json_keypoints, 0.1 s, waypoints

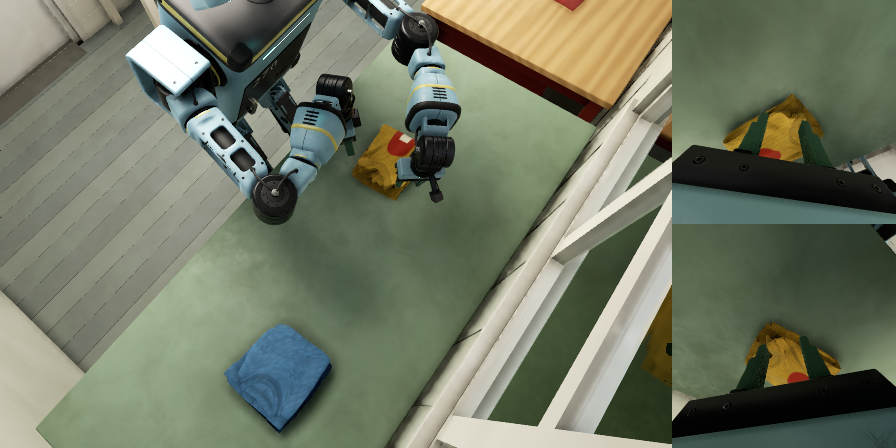R 350 -17 101, 20 1 -98, -72 68 -14, 43. L 549 -16 100, -21 1 -98, -72 -68 15, 43. Base. Camera 750 -549 1180, -24 28 -93, 80 61 -3
{"right": {"points": [326.5, -17.2, 218.5, 373.3, -38.0, 105.5, 327.7, 5.0, 96.4]}, "left": {"points": [573.3, -16.9, 217.5, 525.8, -37.6, 104.7, 571.5, 5.4, 95.4]}, "base": [0.0, 0.0, 0.000]}

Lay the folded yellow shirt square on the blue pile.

{"right": {"points": [325.0, -11.0, 216.4, 377.5, -27.2, 105.1, 324.5, 5.5, 93.4]}, "left": {"points": [575.1, -10.8, 216.0, 521.3, -26.2, 105.3, 574.5, 6.0, 93.0]}, "base": [0.0, -0.1, 0.000]}
